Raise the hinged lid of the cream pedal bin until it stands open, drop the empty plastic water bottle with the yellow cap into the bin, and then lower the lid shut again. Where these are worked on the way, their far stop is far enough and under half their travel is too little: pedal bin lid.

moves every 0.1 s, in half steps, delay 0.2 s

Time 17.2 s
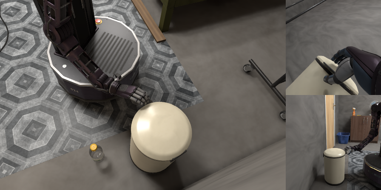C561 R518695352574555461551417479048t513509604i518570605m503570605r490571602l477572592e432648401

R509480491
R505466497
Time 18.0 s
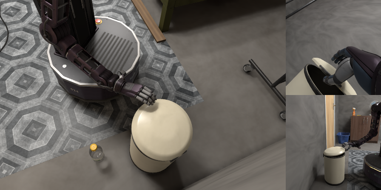C561 R522681346571559461553419475050t513507604i518570605m503570605r490571602l477572592e428647400

R542402435517508510500
R547410428517508510500
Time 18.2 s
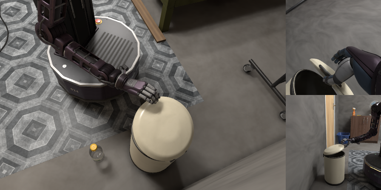C561 R524670343568563463555422470050t513507604i518570605m503570605r490571602l477572592e425646397

R550422420517508510500t499504500
R553432415517508510500
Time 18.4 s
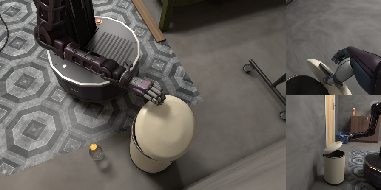C561 R528660337565568465557426464050t513507604i518570605m503570605r490571602l477572592e427645390

R556442407516508512500
R558452403516508512500t498504500
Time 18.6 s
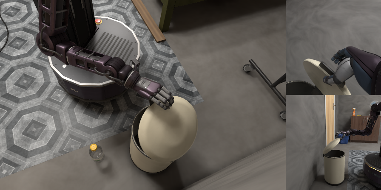C561 R533652329561572468559431458050t513508604i518570605m503570605r490571602l477572592e432644381

R558460403516508512500
R558468405515508510500
